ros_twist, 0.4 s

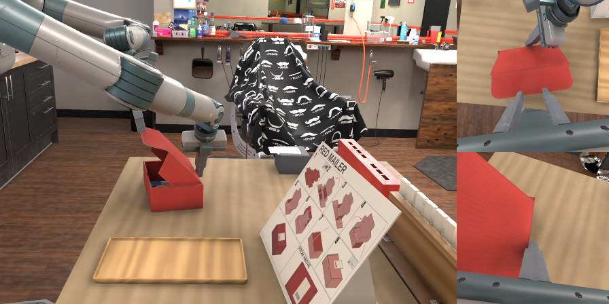R 657 -12 74, -1 47 -88, 100 1 0, 0. L 476 -10 234, 21 0 -98, 2 -100 0, 44. Base. Camera 397 -1377 594, 24 92 -31, 97 -24 3

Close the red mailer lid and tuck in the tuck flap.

right_twist: {linear: {x: 0.000, y: 0.000, z: 0.000}, angular: {x: 0.00, y: 0.00, z: 0.00}}
right_gripper: {position: 0.000}
left_twist: {linear: {x: -0.031, y: -0.001, z: -0.089}, angular: {x: 0.00, y: 0.01, z: 0.00}}
left_gripper: {position: 0.044}
cmd_vel: {linear: {x: 0.000, y: 0.000}, angular: {z: 0.000}}
